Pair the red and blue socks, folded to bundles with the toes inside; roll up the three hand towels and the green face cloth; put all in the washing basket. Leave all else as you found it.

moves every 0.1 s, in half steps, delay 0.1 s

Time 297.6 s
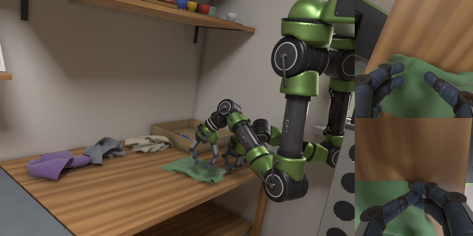C513 R573624576485598515571521433000t500499640i512506644m488502643e677591568 L539610546500600500405500530029t500524645i512478647m488478647e594592474

hold
hold
L501498498500500500500
hold
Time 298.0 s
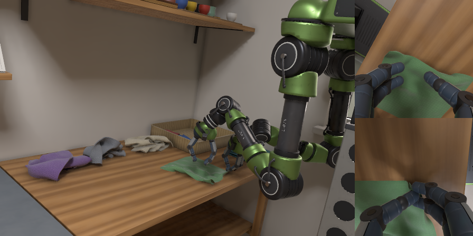C513 R573624576485598515571521433000t500499640i512506644m488502643e677591568 L537608547500600500402500521029t500524645i512478647m488478647e593592477

R501500498498500499500t500512494i500486494m500490495 L497500501500502500500
R502498497497500498500t500503499i500494498m500497499 L493500503500504500500
R502498497495500497500t500491504i500504501m500508502 L488500507500506500500
R504498498495500497500t500487505i500508502m500511503 L486498510500508500500
R504498498496500495500t500483505i500512501m500512502 L485498509500510500500
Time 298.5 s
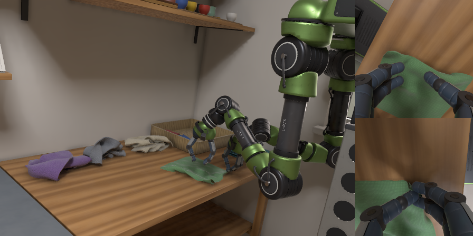C513 R573624576486598513572519433000t500498641i512506645m488504644e677591568 L536608547500600500403500523029t500524645i512478647m488478647e592592478

R505498496496500495500i500509501 L485498509500510500500
R505498496496500495500t500492500i500507500m500507500 L485498509501510498500
R505498496495500497500m500505500 L485500509500508500500
R504496498493500496500t500496500i500505500m500506500 L484500511500508500500
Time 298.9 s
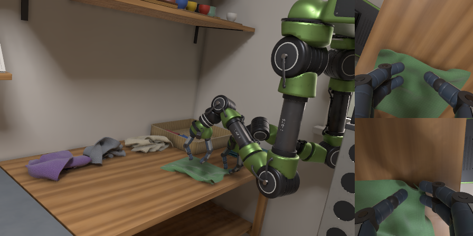C513 R574624575489599510572515432018t500481646i512517647m488516646e676592567 L533608549500600500404500529029t500524645i512478647m488478647e591592480

R501492498494500494500t500497500 L480500513502508501500
R498486503494500494500 L472502518502512501500
R491478506494500494500i500501500 L461506525500514500500
R488470511493500493500 L449508531500518500500
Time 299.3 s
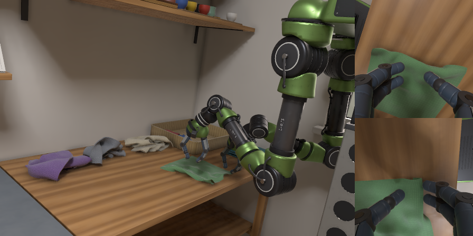C513 R574623575492599507573511432027t500477645i512522647m488521646e674592567 L530608552500600500406500534029t500524645i512478647m488478647e589593483

R483464515493500493500 L441510536500518500500
R478462519494500491500 L439512537502520501500
R475464524494500491500 L441514536502518501500
R465472532494500491500 L448514533502516501500
